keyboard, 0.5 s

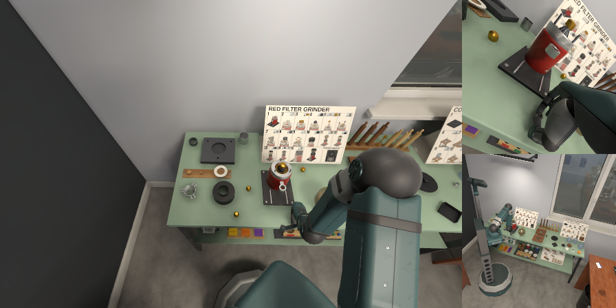R 274 858 270, 0 100 0, 21 0 98, 3, tips 18 33 106, 18 58 108, 6 43 69. Base. Head 49 54. Camera 861, 0 81 58, 100 0 0

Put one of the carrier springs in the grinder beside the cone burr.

> a1 r56 w3 x2
